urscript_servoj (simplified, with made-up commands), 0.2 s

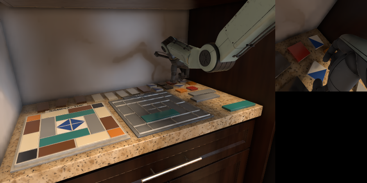R joints 11 40 60 -33 -84 65, 749 -237 30, 0 1 -100, 23 -97 -1, 31, tips 21 22 131, 21 91 132, 8 53 90, -13 48 80. Torso joints 732. Base. Camera -50 501 341, 82 -47 -32, -50 -86 -3
servoj([0.1948, 0.6986, 1.0429, -0.5784, -1.4620, 1.1307])
rq_move(186)
set_thumb([0.021, 0.022, 0.131])
set_index([0.021, 0.091, 0.132])
set_middle([0.008, 0.053, 0.090])
set_ring([-0.013, 0.048, 0.080])
set_torso([0.732])
set_base([0.000, 0.000, 0.0000])

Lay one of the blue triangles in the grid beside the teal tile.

servoj([0.2001, 0.7179, 0.9960, -0.5924, -1.4533, 1.1612])
rq_move(185)
set_thumb([0.021, 0.021, 0.131])
set_middle([0.008, 0.052, 0.089])
set_ring([-0.013, 0.048, 0.079])
set_base([0.000, 0.000, -0.0001])
